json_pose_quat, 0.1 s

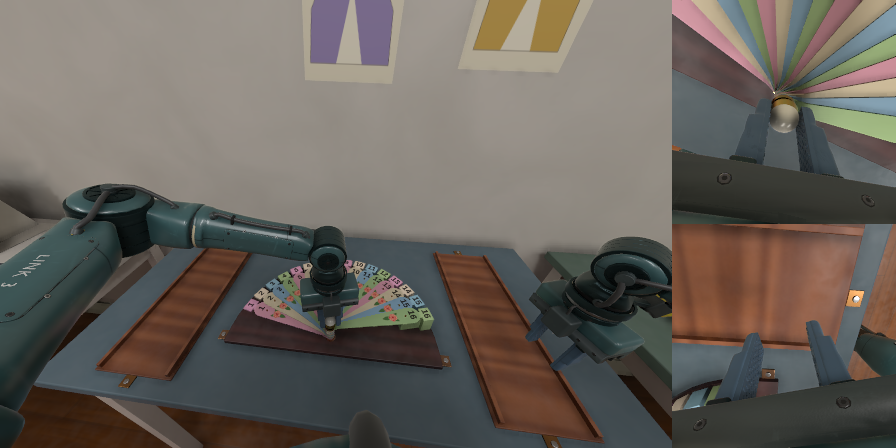R 369 -344 124, 0 0 -100, -96 -29 0, 40. L 409 57 81, 0 0 -100, 27 -96 0, 24. Base. Camera 117 10 538, 82 10 -56, 11 -99 0
{"right": {"position": [0.369, -0.344, 0.124], "rotation": [0.001, 0.804, -0.595, 0.002], "gripper": 0.040}, "left": {"position": [0.409, 0.057, 0.081], "rotation": [0.002, 0.991, 0.136, 0.000], "gripper": 0.024}, "base": [0.000, 0.000, 0.000]}

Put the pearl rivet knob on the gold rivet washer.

{"left": {"position": [0.408, 0.058, 0.079], "rotation": [0.002, 0.996, -0.090, 0.000], "gripper": 0.000}}
